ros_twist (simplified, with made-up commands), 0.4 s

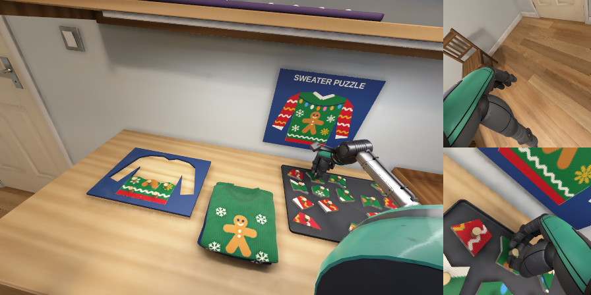R 366 -710 29, 0 0 -100, 71 -70 0, 12, tips 15 33 124, 24 59 126, 6 60 125, -10 40 66, -21 39 59. L 300 520 166, 1 -1 -100, -91 -41 0, 96, tips 15 12 123, 21 -106 124, 4 -106 125, -13 -107 122, -28 -104 102. Base. Head -34 27. Camera 141 -51 495, 66 -50 -56, -55 -83 8

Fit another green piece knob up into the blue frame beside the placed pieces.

right_twist: {linear: {x: 0.000, y: 0.000, z: 0.000}, angular: {x: 0.00, y: 0.00, z: 0.00}}
right_gripper: {position: 0.000}
right_thumb: {thumb_x: 0.000, thumb_y: 0.009, thumb_z: 0.000}
right_index: {index_x: 0.000, index_y: -0.014, index_z: 0.000}
right_middle: {middle_x: 0.000, middle_y: -0.011, middle_z: 0.000}
right_ring: {ring_x: 0.000, ring_y: 0.000, ring_z: 0.000}
right_little: {little_x: 0.000, little_y: 0.000, little_z: 0.000}
left_twist: {linear: {x: 0.000, y: 0.000, z: 0.000}, angular: {x: 0.00, y: 0.00, z: 0.00}}
left_gripper: {position: 0.096}
left_thumb: {thumb_x: 0.000, thumb_y: 0.000, thumb_z: 0.000}
left_index: {index_x: 0.000, index_y: 0.000, index_z: 0.000}
left_middle: {middle_x: 0.000, middle_y: 0.000, middle_z: 0.000}
left_ring: {ring_x: 0.000, ring_y: 0.000, ring_z: 0.000}
left_little: {little_x: 0.000, little_y: 0.000, little_z: 0.000}
cmd_vel: {linear: {x: 0.000, y: 0.000}, angular: {z: 0.000}}
head: {pan: 0.00, tilt: 0.00}
